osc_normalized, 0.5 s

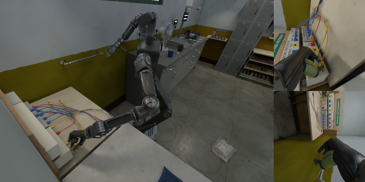R 445 -217 248, 68 -7 -73, 9 100 -1, 13, tips 15 27 125, 15 67 125, 6 44 74, -10 40 66, -22 39 59. L 357 681 58, 35 57 -75, -85 53 0, 2, tips 17 -34 123, 16 -58 125, 7 -45 62, -10 -43 56, -22 -42 50. Base. Camera 11 1014 763, 5 -80 -59, -99 -13 9

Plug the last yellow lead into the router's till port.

[0.000, -0.002, 0.000, 0.000, 0.000, 0.000, 0.73, 0.000, 0.000, 0.000, 0.000, 0.000, 0.000, 0.000, 0.000, 0.000, 0.000, 0.000, 0.000, 0.000, 0.000, 0.000, 0.001, 0.014, -0.016, 0.064, -0.042, -0.008, 0.99, 0.006, -0.039, -0.026, 0.009, 0.038, -0.032, 0.000, 0.000, 0.000, 0.000, 0.000, 0.000, 0.000, 0.000, 0.000, 0.000, 0.000, 0.000]
